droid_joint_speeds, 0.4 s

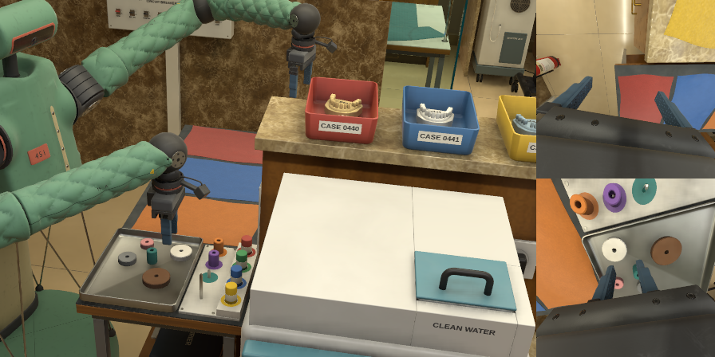R joints 107 54 -93 119 103 -94 51, 658 -220 75, 1 0 -100, 24 -97 0, 36. L joints 139 66 -123 101 110 -98 31, 699 501 184, 0 0 -100, 0 -100 0, 110. Torso joints 450. Base. Camera 1359 -1414 998, -32 81 -49, 92 39 4

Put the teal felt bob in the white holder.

[-0.04, 0.18, -0.03, 0.18, -0.06, 0.04, 0.00, 0.67, 0.00, 0.00, 0.00, 0.00, 0.00, 0.00, 0.00, 0.00, -0.001, 0.000, 0.000, 0.000]
